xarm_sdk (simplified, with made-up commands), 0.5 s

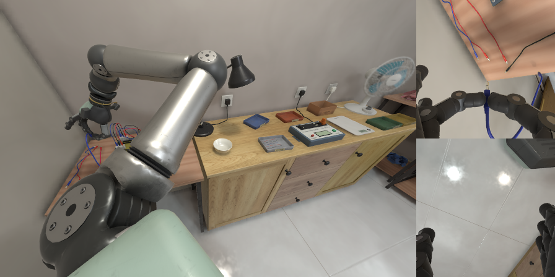R 322 -411 -5, 0 0 -100, 0 100 0, 126, tips 0 -75 145, 23 74 147, 0 74 147, -23 74 147. L 99 674 232, -47 27 -84, 36 -82 -46, 1, tips 0 12 129, 23 -77 145, 0 -7 131, -23 -77 145. Base. Head 45 38. Camera 114 61 552, 56 56 -62, 71 -71 0
right.set_servo_cartesian([322.3, -411.2, -5.2, 180.0, -0.1, -180.0])
right.set_gripper_position(850)
right.move_thumb(0.0, -75.3, 145.1)
right.move_index(23.0, 73.6, 146.7)
right.move_middle(0.0, 73.6, 146.7)
right.move_ring(-23.0, 73.6, 146.7)
left.set_servo_cartesian([98.8, 674.3, 232.1, -151.6, 16.8, 32.5])
left.set_gripper_position(8)
left.move_thumb(0.0, 11.6, 129.2)
left.move_index(23.0, -77.2, 144.7)
left.move_middle(0.0, -7.4, 131.4)
left.move_ring(-23.0, -77.4, 145.2)
base.move(0.0, 0.0, 0.0)
head.move(45.0, 38.1)

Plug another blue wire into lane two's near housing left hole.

right.set_servo_cartesian([322.5, -411.0, -5.4, 180.0, -0.1, -180.0])
left.set_servo_cartesian([173.9, 653.0, 186.7, -162.0, 29.0, -20.6])
left.set_gripper_position(0)
left.move_thumb(0.0, -2.8, 119.1)
left.move_index(23.0, -77.2, 144.6)
left.move_middle(0.0, 17.6, 110.4)
left.move_ring(-23.0, -77.7, 145.2)
